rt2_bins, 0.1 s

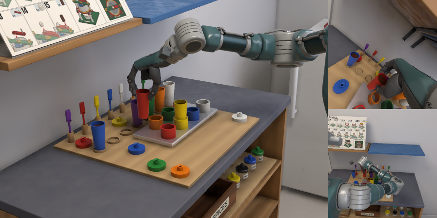R 635 -84 146, 18 1 -98, 98 6 18, 32, tips 15 23 124, 24 69 125, 6 71 125, -10 41 57, -22 41 51. Base. Camera -54 961 613, 47 -79 -38, -86 -50 -2

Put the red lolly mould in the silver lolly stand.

0 113 126 126 128 128 128 209 128 128 128 128 128 128 128 128 128 127 129 128 128 128 128 128 128 128
